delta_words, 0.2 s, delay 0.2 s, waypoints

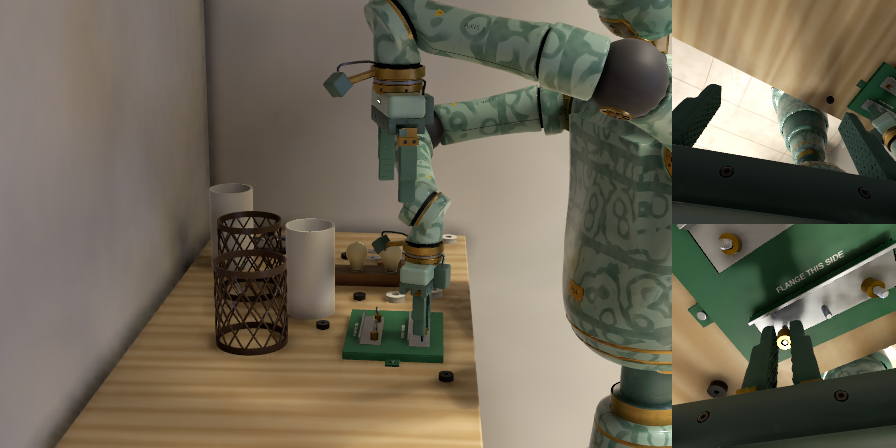R 146 652 1618, 0 100 0, 37 0 93, 13. L 79 313 1285, 0 100 0, -16 0 99, 110. Base. Camera 1593, 0 28 96, 100 0 0

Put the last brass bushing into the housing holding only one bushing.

R down 2 near 1 close 6 L right 0 B500500499
